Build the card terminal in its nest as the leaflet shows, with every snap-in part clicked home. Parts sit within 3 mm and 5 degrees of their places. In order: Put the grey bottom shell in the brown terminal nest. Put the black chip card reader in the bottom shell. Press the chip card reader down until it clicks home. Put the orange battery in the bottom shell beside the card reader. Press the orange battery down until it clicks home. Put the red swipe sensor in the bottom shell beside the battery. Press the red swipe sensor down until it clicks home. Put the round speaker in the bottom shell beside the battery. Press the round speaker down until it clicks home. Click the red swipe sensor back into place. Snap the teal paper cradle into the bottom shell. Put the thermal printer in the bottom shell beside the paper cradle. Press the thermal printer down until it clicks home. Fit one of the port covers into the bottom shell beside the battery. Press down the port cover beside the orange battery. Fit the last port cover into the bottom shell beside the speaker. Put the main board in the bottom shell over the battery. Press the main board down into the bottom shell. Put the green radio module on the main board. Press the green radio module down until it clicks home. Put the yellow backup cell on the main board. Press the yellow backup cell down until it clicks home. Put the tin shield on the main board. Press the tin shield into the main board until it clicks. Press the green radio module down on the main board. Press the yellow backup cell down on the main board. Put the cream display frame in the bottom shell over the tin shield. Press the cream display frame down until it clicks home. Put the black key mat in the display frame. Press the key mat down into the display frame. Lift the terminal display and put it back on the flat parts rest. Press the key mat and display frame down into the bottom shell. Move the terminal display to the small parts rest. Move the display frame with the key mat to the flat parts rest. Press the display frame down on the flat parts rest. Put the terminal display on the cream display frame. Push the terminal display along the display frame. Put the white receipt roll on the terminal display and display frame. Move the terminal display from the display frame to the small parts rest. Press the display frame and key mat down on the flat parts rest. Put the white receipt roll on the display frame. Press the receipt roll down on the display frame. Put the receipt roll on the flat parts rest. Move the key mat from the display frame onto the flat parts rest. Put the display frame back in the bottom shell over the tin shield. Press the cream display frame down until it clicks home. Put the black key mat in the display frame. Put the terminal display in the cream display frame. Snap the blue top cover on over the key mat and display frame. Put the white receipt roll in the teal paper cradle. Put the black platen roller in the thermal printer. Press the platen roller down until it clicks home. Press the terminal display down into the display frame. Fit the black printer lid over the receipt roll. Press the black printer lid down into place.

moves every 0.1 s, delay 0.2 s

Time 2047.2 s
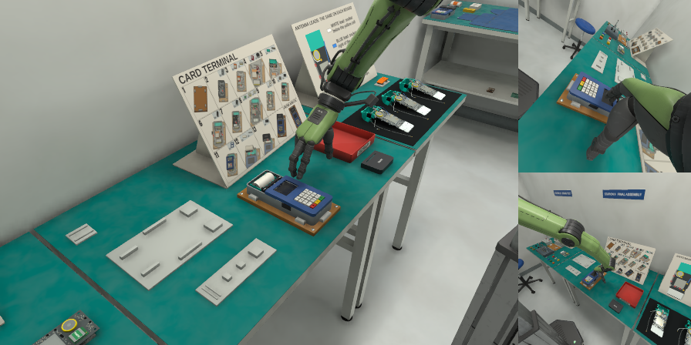C535 R538636457500600501425501433096t515487623i524606624m506606625r490540566e569529437

B500500429
R501499500 B500500425
B500500421
B500500417
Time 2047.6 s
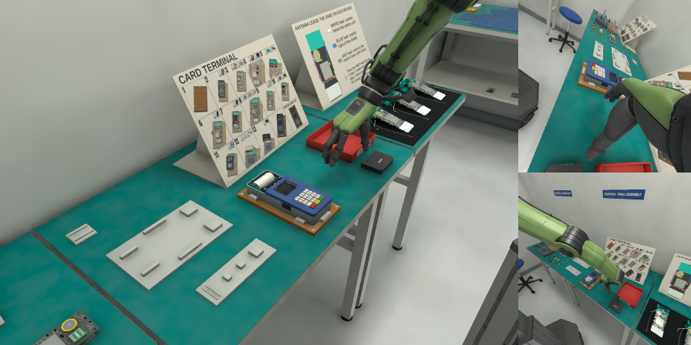C535 R562636468500600501414501449096t515487623i524606624m506606625r490540566e588530442

B500500415
B500500414
R500500499 B500500412
B500500411
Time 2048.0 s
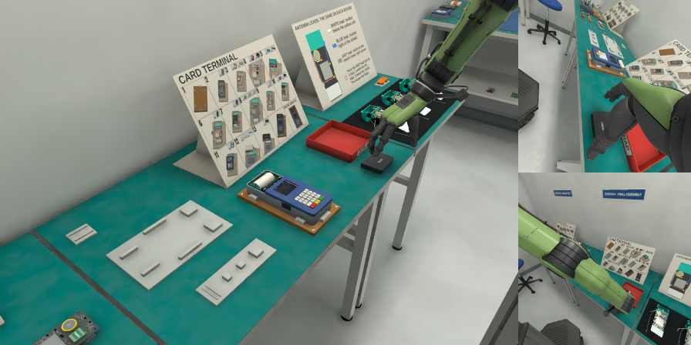C535 R594636475501600501405501470096t515487623i524606624m506606625r490540566e613530444

B500500411
B500500411
B500500412
B500500413
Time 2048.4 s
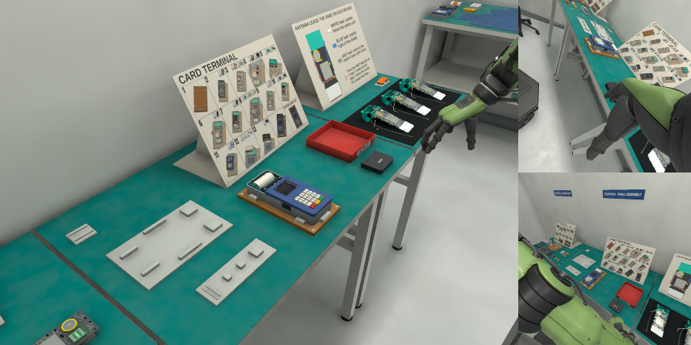C535 R629636474501600500400501495096t515487623i524606624m506606625r490540566e640530439

B500500415
B500500418
B500500421
B500500425
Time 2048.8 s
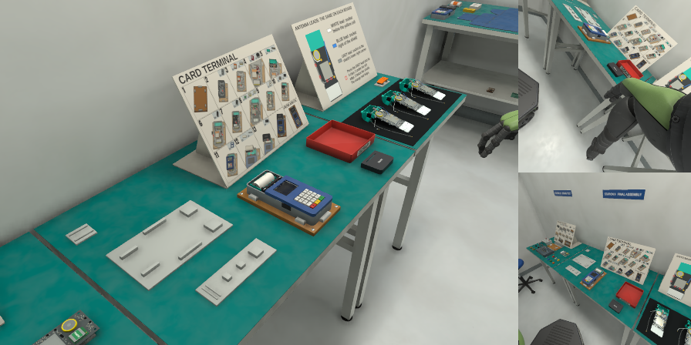C535 R663636465501600500402501520096t515487623i524606624m506606625r490540566e664530428

B500500428
B500500433
B500500438
B500500443
